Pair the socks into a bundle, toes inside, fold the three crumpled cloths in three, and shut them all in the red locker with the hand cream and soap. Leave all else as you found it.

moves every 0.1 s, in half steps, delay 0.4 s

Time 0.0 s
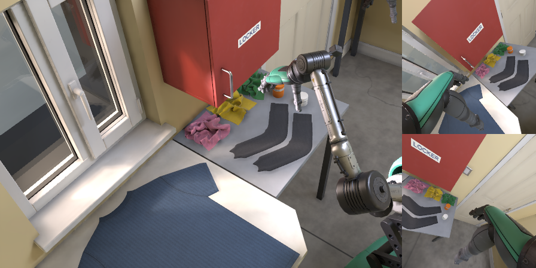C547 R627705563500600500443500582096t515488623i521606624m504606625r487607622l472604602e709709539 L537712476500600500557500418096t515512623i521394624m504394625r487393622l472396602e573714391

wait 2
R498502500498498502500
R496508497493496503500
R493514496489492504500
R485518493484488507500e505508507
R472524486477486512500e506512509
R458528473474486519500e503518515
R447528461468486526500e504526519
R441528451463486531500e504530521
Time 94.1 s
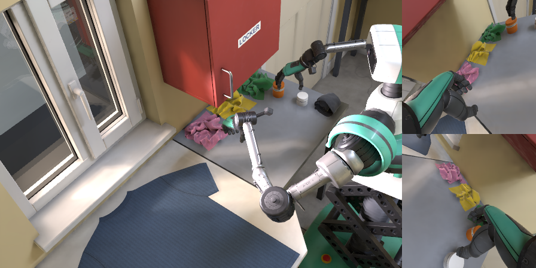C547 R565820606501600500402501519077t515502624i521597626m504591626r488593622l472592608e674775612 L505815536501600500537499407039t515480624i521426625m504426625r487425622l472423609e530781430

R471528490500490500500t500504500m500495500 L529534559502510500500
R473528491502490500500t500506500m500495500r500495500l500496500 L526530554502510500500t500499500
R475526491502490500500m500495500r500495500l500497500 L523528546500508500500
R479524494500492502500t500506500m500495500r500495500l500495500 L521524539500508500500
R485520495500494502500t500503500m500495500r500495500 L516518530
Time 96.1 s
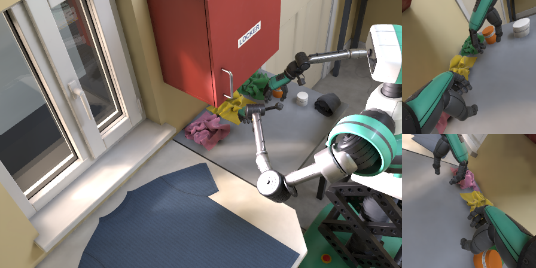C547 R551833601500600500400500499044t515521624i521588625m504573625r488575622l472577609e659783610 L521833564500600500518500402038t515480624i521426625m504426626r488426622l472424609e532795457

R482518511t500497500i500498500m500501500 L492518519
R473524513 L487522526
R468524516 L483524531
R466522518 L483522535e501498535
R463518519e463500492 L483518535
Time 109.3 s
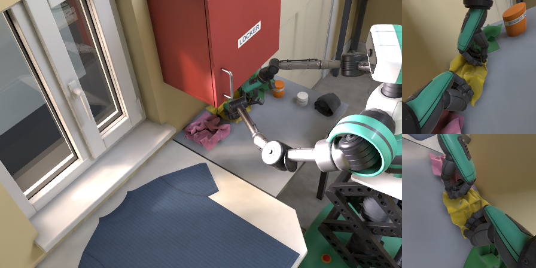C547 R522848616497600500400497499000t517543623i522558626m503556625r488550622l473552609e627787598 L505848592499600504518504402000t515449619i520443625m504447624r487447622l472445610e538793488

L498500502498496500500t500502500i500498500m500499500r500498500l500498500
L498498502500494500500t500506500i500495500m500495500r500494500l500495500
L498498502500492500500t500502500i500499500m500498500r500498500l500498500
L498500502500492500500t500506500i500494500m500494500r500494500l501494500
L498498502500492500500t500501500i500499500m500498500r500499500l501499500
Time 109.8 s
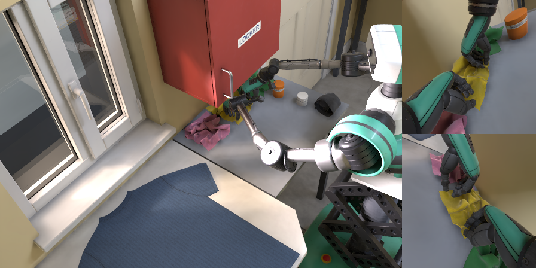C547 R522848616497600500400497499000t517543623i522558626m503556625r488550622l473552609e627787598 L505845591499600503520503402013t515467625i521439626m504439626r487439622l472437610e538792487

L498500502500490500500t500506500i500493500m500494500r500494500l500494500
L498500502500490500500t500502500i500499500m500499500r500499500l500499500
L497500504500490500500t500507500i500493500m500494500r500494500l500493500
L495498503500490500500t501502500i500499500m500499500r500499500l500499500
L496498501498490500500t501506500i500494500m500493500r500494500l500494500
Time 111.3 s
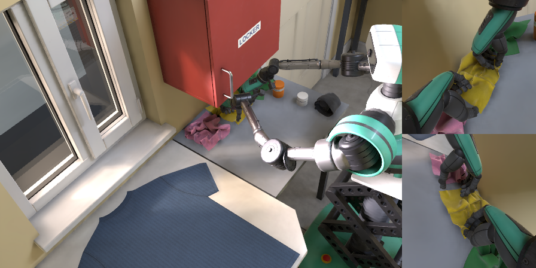C547 R522848616497600500400497499000t517543623i522558626m503556625r488550622l473552609e627787598 L503844593499600502543503410048t515485624i521422626m504422626r487421622l472419609e538792489

hold
L498502502500492500500t500499500i500501500m500501500r500501500l500501500
L497504504500486500500t500498500m500502500r500502500l500503500
L497508505500484500500t500495500
L497510505502486500500t501489499i500504499m500503499
L498510502502492500500t500498500i500501500m500501500
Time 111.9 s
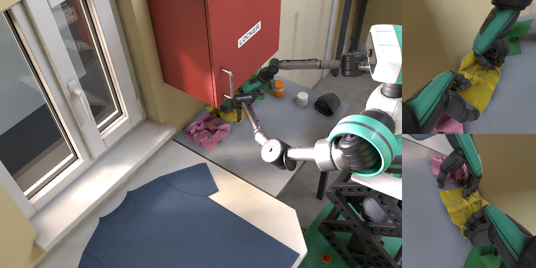C547 R522848616497600500400497499000t517543623i522558626m503556625r488550622l473552609e627787598 L502844593499600502545503411059t515490624i521416626m504416626r487416622l472413609e538792489

L500512500500496502500t500503500
L500512500i500499500
L500512502
L500512500
L500510500
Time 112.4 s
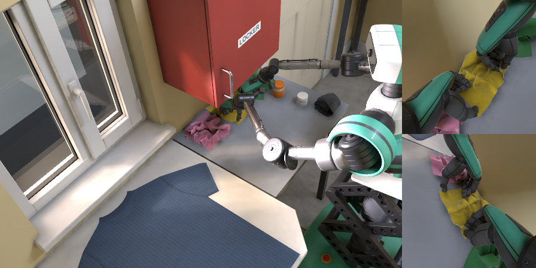C547 R522848616497600500400497499000t517543623i522558626m503556625r488550622l473552609e627787598 L502846594498600503555504416048t515482624i521419625m504419625r487417622l472416609e539793490

hold
hold
Lt501498500i500502500m500502500r500503500l500502500
Lt501491500i500505500r500507500l500506500
Lt502481498i500509499m500505499
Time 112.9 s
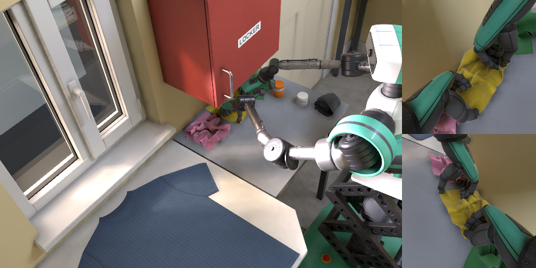C547 R522848616497600500400497499000t517543623i522558626m503556625r488550622l473552609e627787598 L502848594498600503555504417055t515488624i521418625m504418626r487417622l472416609e540793491

Lt502475496i500512499m500507499l500505500
Lt502479496i500511499m500508499r500505500l500505500
Lt500491498m500507499r500507500l500507500
Lt499501501m500506500r500508500l500508500
Lt499505502r500506500
Lt499507502i500498500m500501500r500502500l500501500
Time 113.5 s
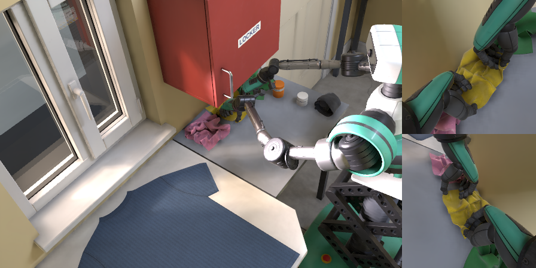C547 R522848616497600500400497499000t517543623i522558626m503556625r488550622l473552609e627787598 L502849594498600503555503417032t516473623i521427625m504423625r487424622l472422609e540793491

Lt499511502i500495501m500497500r500496500l500496500
Lt499513502i500492501m500495501r500493500l500493500
Lt500513502
Lt500511502
Lt501509501
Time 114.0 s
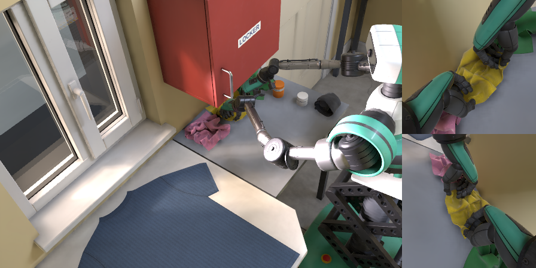C547 R522848616497600500400497499000t517543623i522558626m503556625r488550622l473552609e627787598 L502849594498600503555504417019t516467622i521434624m504431625r487433622l472431609e540794491

Lt501508501
Lt501501500i500502500m500502500r500502499l500502500
Lt501494500r500506499l500506500
Lt501483497i500507499m500504499
Lt502474494i500511498m500506498
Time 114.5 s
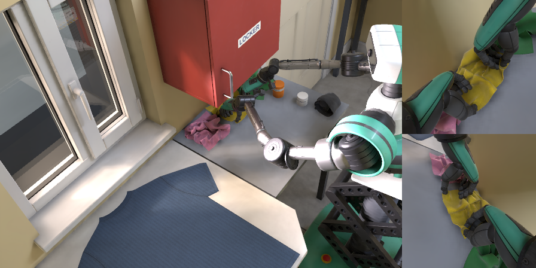C547 R522848616497600500400497499000t517543623i522558626m503556625r488550622l473552609e627787598 L502848594498600503555504417038t515479624i521426625m504426625r487426622l472424609e540793491

Lm500506498r500503500l500502500
Lt500507502i500498501m500499501r500500501l501500500
Lt499517505m500498502r500499500l500499500
Lt499513504i500495501r500502500l500502500
Lt500499500i500502500m500501500r500505500l500505500
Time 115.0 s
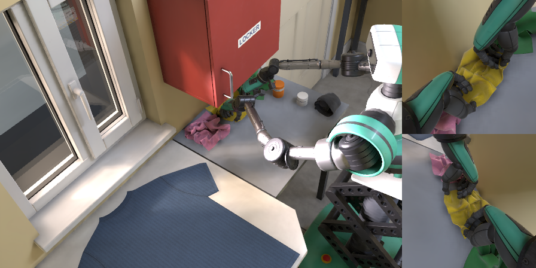C547 R522848616497600500400497499000t517543623i522558626m503556625r488550622l473552609e627787598 L502849594498600503555503417020t516467622i521433624m504430625r487431621l472430609e540793491

Lt500489498i500507499m500503499
Lt499503501i500500501m500503500r500499500l500499500
Lt499507502i500499501
Lt499511502
Lt500510502
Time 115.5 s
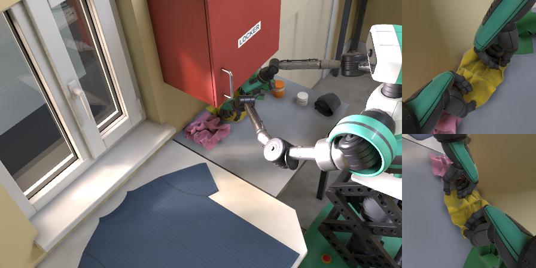C547 R522848616497600500400497499000t517543623i522558626m503556625r488550622l473552609e627787598 L502849594498600503555504417023t516470623i521432625m504431626r487434621l472432609e540793491

Lt500509501
hold
hold
Lt500505501
Lt500502501i500503500m500502500r500502500l500502500
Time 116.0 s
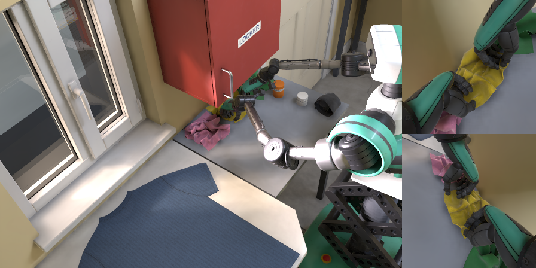C547 R522848616497600500400497499000t517543623i522558626m503556625r488550622l473552609e627787598 L502849594498600503555504417022t515471624i521433626m504434626r487433622l472431609e540793491

L498506502t500499500m500501499r500505500l500505500
L497506505t501488497i500507498m500504498r500507500l500507500
L494506507t500495500i500504500m500504500r500503500l501503500
L494506509t500496500i500504500r500503500l501503500
L494504507t500500501i500503501m500503501r500503500l500503500
L497504505t500497500m500504500l500503500
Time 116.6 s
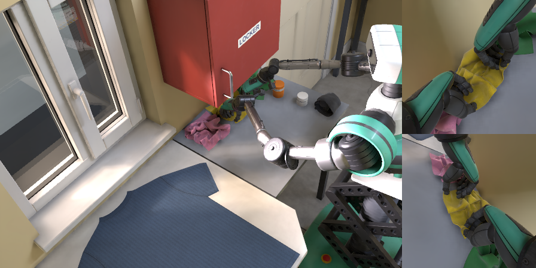C547 R522848616497600500400497499000t517543623i522558626m503556625r488550622l473552609e627787598 L501848594498600503555504417024t515474625i521436626m504435625r487435622l472433609e540793491

Lm500503500
Lt500499500i500502500m500501500r500501500l500501500
Lt501492498i500506498m500502499r500506500l500506500
L498504502t500497501i500505500m500504500r500504500l500504500
Lt500497501i500505500m500505500r500505500l500506500
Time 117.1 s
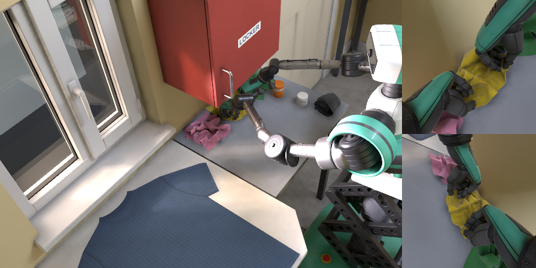C547 R522848616497600500400497499000t517543623i522558626m503556625r488550622l473552609e627787598 L500849596498600503555503417012t515468624i521442626m504440625r487441622l472439609e541792494

Lt500499501i500503500r500505500l500506500
L500504502t500495500i500506499m500505500r500505500
Lt500494500m500505500r500505500l501505500
Li500505499m500505500
L500506500t501493498m500502499
